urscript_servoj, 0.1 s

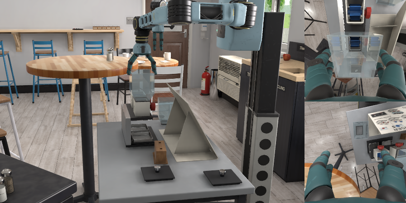R joints 93 68 -86 119 94 -96 -40, 415 -264 441, 0 0 -100, -1 100 0, 112, tips 19 -66 131, 19 66 131, -19 66 131, -19 -66 131. L joints 93 23 -101 88 -87 81 -106, 492 59 359, 0 1 -100, -98 -17 0, 107, tips 18 61 131, 19 -63 132, -19 -62 132, -19 61 132. Torso joints 872. Base. Camera 425 1644 633, 1 -97 -26, -100 -1 1
servoj([1.6252, 1.1828, -1.4939, 2.0686, 1.6442, -1.6738, -0.6933]) # right
rq_move(0) # right
set_thumb([0.019, -0.066, 0.131]) # right
set_index([0.019, 0.066, 0.131]) # right
set_middle([-0.019, 0.066, 0.131]) # right
set_ring([-0.019, -0.066, 0.131]) # right
servoj([1.6311, 0.3978, -1.7687, 1.5324, -1.5147, 1.4051, -1.8427]) # left
rq_move(11) # left
set_thumb([0.018, 0.061, 0.131]) # left
set_index([0.019, -0.063, 0.132]) # left
set_middle([-0.019, -0.062, 0.132]) # left
set_ring([-0.019, 0.061, 0.132]) # left
set_torso([0.872])
set_base([0.000, 0.000, 0.0000])

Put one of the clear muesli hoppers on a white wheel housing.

servoj([1.4762, 1.2165, -1.5777, 2.1767, 1.4848, -1.5102, -0.6420]) # right
set_thumb([0.019, -0.065, 0.131]) # right
set_index([0.019, 0.067, 0.131]) # right
servoj([1.6640, 0.4096, -1.7465, 1.5493, -1.4884, 1.4420, -1.8319]) # left
rq_move(5) # left
set_thumb([0.018, 0.063, 0.132]) # left
set_middle([-0.019, -0.063, 0.132]) # left
set_ring([-0.019, 0.063, 0.132]) # left
set_base([0.000, 0.000, -0.0004])
